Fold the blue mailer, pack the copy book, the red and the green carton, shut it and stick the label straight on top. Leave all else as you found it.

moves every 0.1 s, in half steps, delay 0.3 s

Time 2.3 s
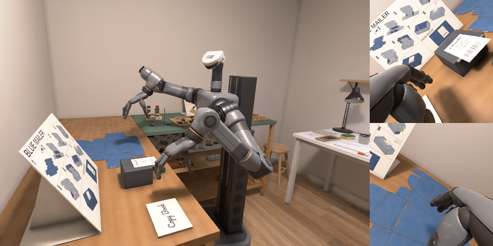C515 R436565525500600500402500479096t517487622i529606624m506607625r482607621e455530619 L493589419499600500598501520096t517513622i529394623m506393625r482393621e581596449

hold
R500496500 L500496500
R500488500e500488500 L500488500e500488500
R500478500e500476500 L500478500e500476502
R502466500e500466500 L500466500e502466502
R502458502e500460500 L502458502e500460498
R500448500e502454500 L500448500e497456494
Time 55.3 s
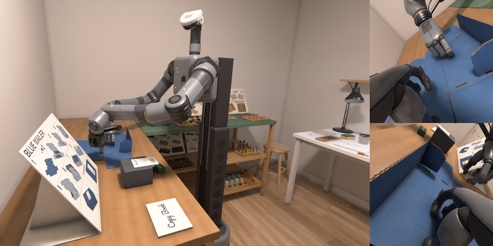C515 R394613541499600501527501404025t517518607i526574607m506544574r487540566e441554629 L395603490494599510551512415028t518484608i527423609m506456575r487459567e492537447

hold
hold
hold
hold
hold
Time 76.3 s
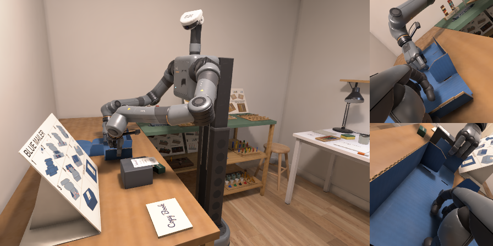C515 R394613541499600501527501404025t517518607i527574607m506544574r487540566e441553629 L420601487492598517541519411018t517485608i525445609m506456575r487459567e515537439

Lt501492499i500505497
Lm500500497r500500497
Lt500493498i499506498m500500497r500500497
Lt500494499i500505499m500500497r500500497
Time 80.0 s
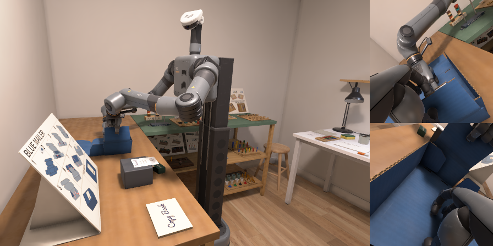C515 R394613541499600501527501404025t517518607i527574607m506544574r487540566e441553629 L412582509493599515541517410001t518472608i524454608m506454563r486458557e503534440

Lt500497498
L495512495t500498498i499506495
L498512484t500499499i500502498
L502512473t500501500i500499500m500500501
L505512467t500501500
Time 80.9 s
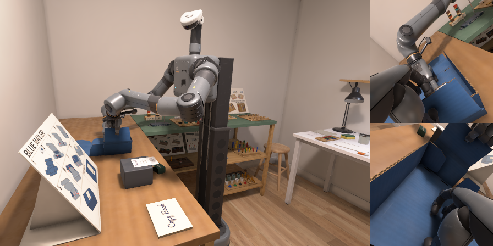C515 R394613541499600501527501404025t517518607i527574607m506544574r487540566e441554629 L414583505493599516541517410003t518473608i524453608m506454564r486458557e504534439

L504510471504500499500t500512503i502479500m500500506r500501505
L504510471504500501500t499514509i502478500m500500506r500501506
L504508471m500500505r500501505
L502500475502500500500m500501504r500501504
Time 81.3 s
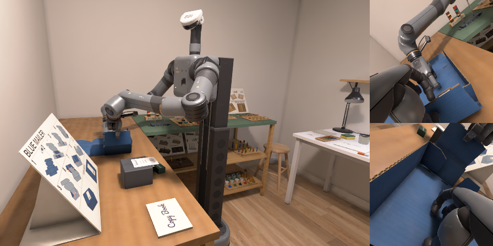C515 R394613541499600501527501404025t517518607i527574607m506544574r487540566e442553629 L416584499492598518541519411016t518481608i525441609m506455567r487459560e509533438

L501490480504500499500t500500499m500501504
L498478488500500500500t500498497r500500501e506480489
L495464497498500498500t500497496
L492456503495500497500t500496495
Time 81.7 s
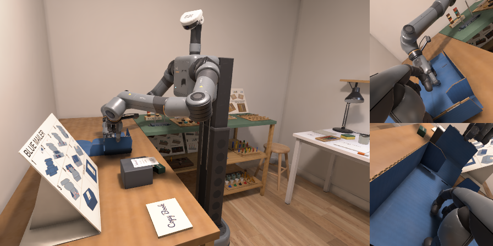C515 R394613541499600501527501404025t517518607i527574607m506544574r487540566e441553629 L418584494491598519541521411036t517492617i527423609m506456573r487460566e512533437

L492456503493500495500t500495495
L492474501t500496496
Lt500497497
L494504499
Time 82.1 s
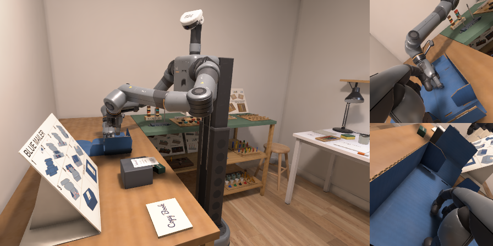C515 R394613541499600501527501404025t517518607i527574607m506544574r487540566e441553629 L418575494492598517541519411032t517488612i527423609m506456575r487460566e513528435

hold
R505532505498504498500 L493508505500500498500
R511512533494526499500 L479526535491494495500
R519486560490548501500 L468548571482490490500
R521462574489558506500 L465554594482490490500
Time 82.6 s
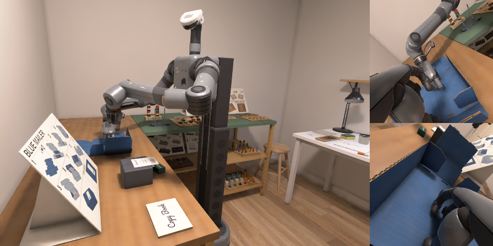C515 R394613541499600501527501404025t517518607i527574607m506544574r487540566e441553629 L418573494493598516541517411028t517484608i527423609m506456575r487460566e511527434

R520442570487560508500m500500501r500500501e602500578 L468554600485492494500
R519440562487562506500e607504557 L471558595490494497500
R517446548489562506500e608510535 L474560585492496499500
R514452540489560506500e609516512 L478550568
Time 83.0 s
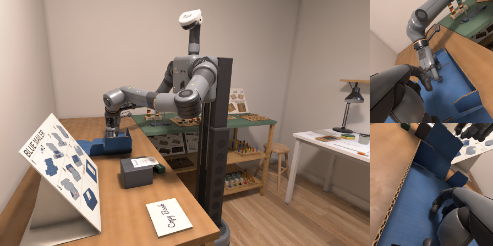C515 R396609550497600496499496400028t517516607i527577609m506544574r487540566e454554642 L412581506498600507547507412028t517484608i527423609m506456575r487460566e501531439

R514458542489560506500e614524491 L483536551498498500500
R516464542491560505500 L492518527
R520470538491562507500 L497506510
R523480533491562507500
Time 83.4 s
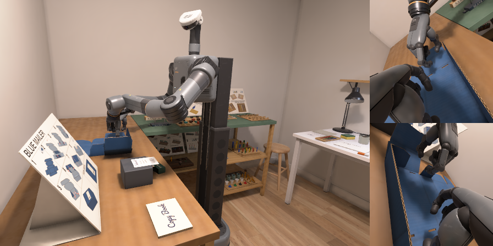C515 R400597562490599490456487411028t517516608i527577609m506544575r487540566e477556651 L407593524501600501549500413028t517484608i527423609m506456575r487460566e489539450

R524490529491560505500
R522498523493550505500
R516504516495536505500
R509504509498518502500
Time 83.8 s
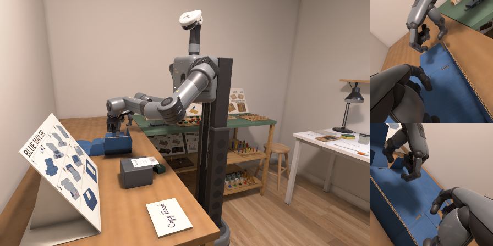C515 R403591570481598489423478440028t517516608i527577609m506544575r487540566e502562642 L406595528501600500550500413028t517484608i527423609m506456575r487460566e487540452

hold
R500500500500502500500
hold
hold
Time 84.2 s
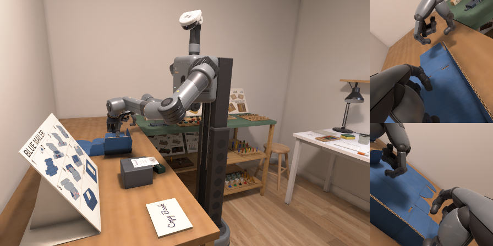C515 R407591574476597491410474464028t517516608i527577609m506544575r487540566e517562629 L406595527500600500550500413028t517484608i527423609m506456575r487460566e487540452

hold
hold
L502500500
L504498501
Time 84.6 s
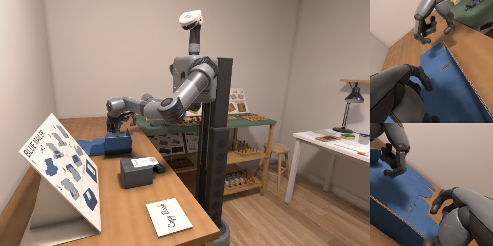C515 R407591574476597491410474465028t517516608i527577609m506544575r487540566e518563628 L406595527500600500550500413028t517484608i527423609m506456575r487460566e487540452

L504496501
L502498500
hold
hold
L500518500
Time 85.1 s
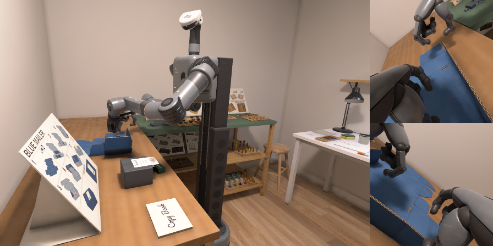C515 R407591574476597491410474465028t517516608i527577609m506544575r487540566e518563628 L406594528500600500550500413028t517484608i527423609m506456575r487460566e488540452

L502536502
L504542501500502500500
L502540502
L502542500
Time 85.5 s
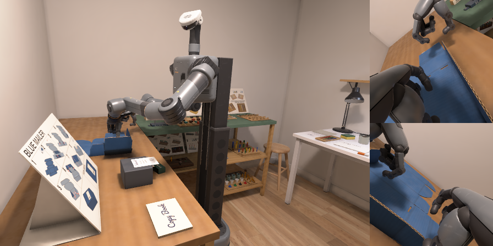C515 R407591574476597491410474465028t517516608i527577609m506544575r487540566e518563628 L406597527500600500550500413028t517484608i527423609m506456575r487460566e488541452

L502542502
L504542501498502502500
L502538502
L502524500
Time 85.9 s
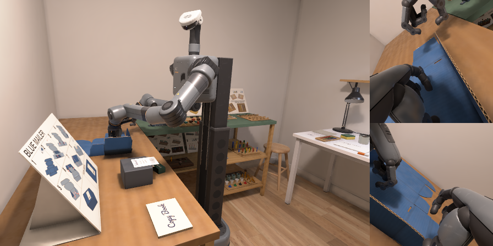C515 R407591574476597491410474465028t517516608i527577609m506544575r487540566e518563628 L407606528501600500549500413028t517484608i527423609m506456575r487460566e489544454

hold
hold
hold
L500506500
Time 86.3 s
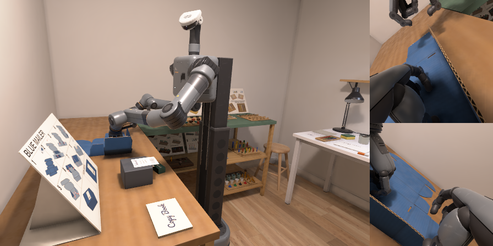C515 R407591574476597491410474465028t517516608i527577609m506544575r487540566e518563628 L407612528500600500548500412028t517484608i527423609m506456575r487460566e489546456

L500512500
L500516500
R498502500 L500522500500500498500i500499501
L502526500
L502530498
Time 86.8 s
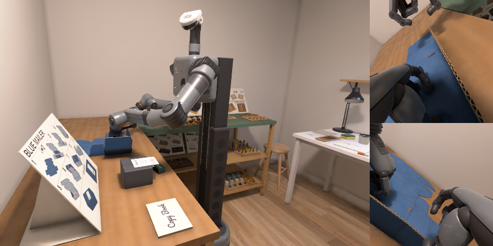C515 R407591574476597491410474465028t517516608i527577609m506544575r487540566e518562628 L407613528499600500548500412028t517484607i527424608m506456575r487460566e489546457

L502532498i500499502
hold
Lt501501501
hold
Li500499503
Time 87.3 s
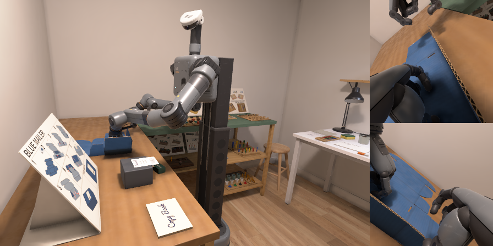C515 R407591574475596491410474464028t517516608i527577609m506544575r487540566e518562628 L407613528499600500548500412028t517484607i527423608m506456575r487460566e489546457

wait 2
R496526501 L502534498i500498503
R498552500e502492514
R500562500500502500500e504492514 Li500497503
R498560502
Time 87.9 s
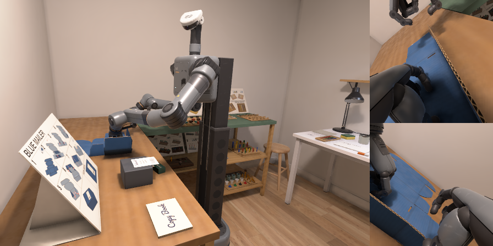C515 R407591574475596491410474464028t517516608i527577609m506544575r487540566e518563628 L407613528499600500548500412028t517485608i527424608m506456575r487460566e489546457

R488548502500502498500
R478534503
R472530502m500501503 Li500496503
R470524500499498496500
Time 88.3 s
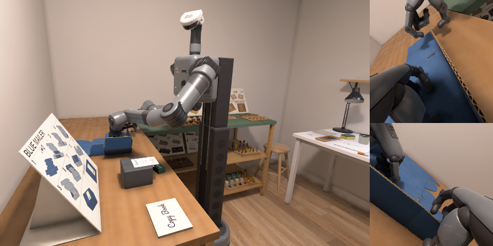C515 R408602574475596491410473465028t517516608i527577609m506544572r487540566e519561629 L407613528499600500548500412028t517485608i527424608m506456575r487460566e489546457

R469522498m500501506
R469518494500496498500m500500506
R471516492502494498500m500500507 Lt501500501i501495503
R472514488502492498500m500500507
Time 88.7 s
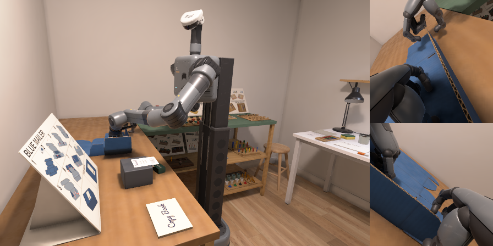C515 R403604574475596490410473465028t517516608i527577609m506545569r487540566e514563630 L407613528499600500548501412028t517485608i527424608m506456575r487460566e488546457

R471512484500490498500m500500507 Li501495504
R473510480501490496500m500500507
R474506474501488494500m500499507
R473496466501486496500m500499501
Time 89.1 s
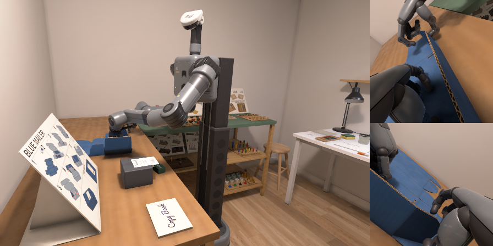C515 R398604572476596490412474461028t517516608i527577609m506545573r487540566e507565632 L407613528499600500548501412028t517484607i527424608m506456575r487460566e489546457

R479490465503486495500m500499497 Lt501500502
R485486464503488493500m500500496 Li501494504
R491486463503488493500
R496488462503486493500
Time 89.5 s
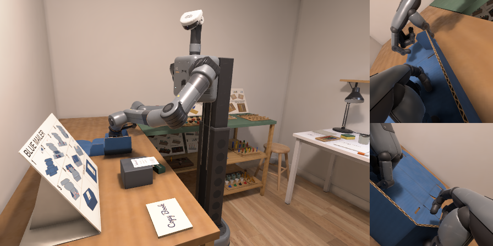C515 R394604566480597489415477452029t517515608i527577609m506544579r487540566e498566634 L407613528499600500548501412028t517484608i527424609m506456575r487460566e489546457

R501490465503486492500
R505492467505488491500t501500500
R510496468503488495500 Li501493504
R512498472502488498500
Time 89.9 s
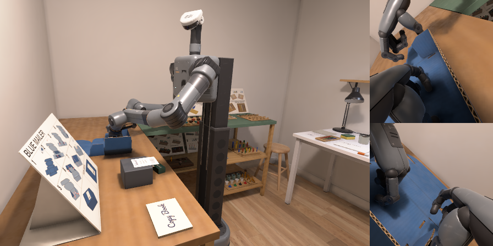C515 R394601559485598490419482444029t517515608i527577609m506544575r487540566e489567634 L407613528499600501548501412028t517484608i527424609m506456575r487460566e489546457

R513502476502490498500
R511502480500492498500
R506504487500494498500 Li501492504
hold
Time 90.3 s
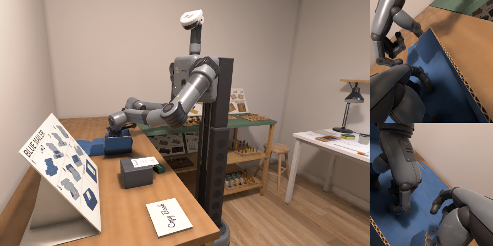C515 R397600552488599491425485436029t517515608i527577609m506544575r487540566e484567634 L407613528499600500547501412028t517484608i527424609m506456575r487460566e489546457

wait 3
Rt501500500 Lt500500502
R490506499 Li500491504
R488506500
R490506499
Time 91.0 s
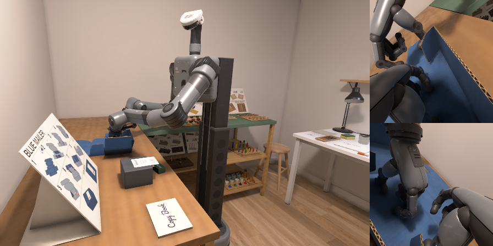C515 R399600550489599491427486433029t517515608i527577609m506544575r487540566e483567634 L407613528499600501547501412028t517484608i527424609m506456575r487460566e489546457

Li501491505
hold
hold
R483504519498510500500t501504499i500496500 Li501490505
